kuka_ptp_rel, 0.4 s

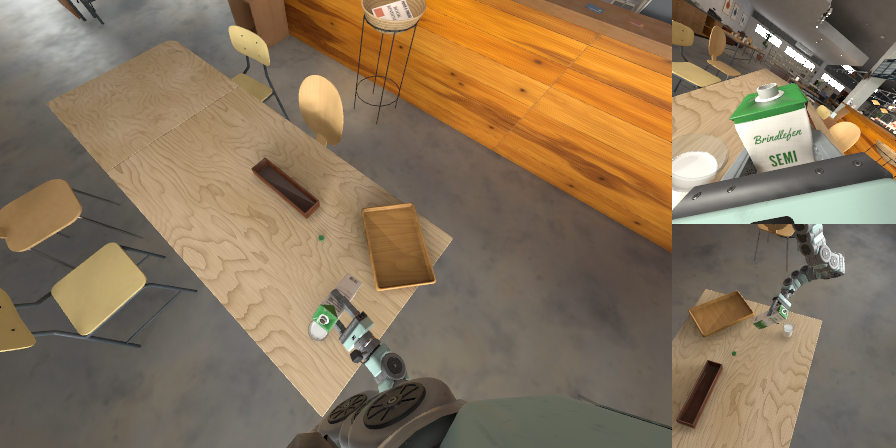R joints 113 -15 28 28 126 -26 17, 313 -79 161, 97 -13 -19, 5 -71 71, 67. Torso joints 363. Base. Camera 258 -44 947, 26 -30 -92, -75 -66 0

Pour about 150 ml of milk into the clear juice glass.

PTP_REL {A1 -3.46, A2 1.49, A3 2.50, A4 1.36, A5 3.69, A6 2.60, A7 20.72}
GRIP(56.7)
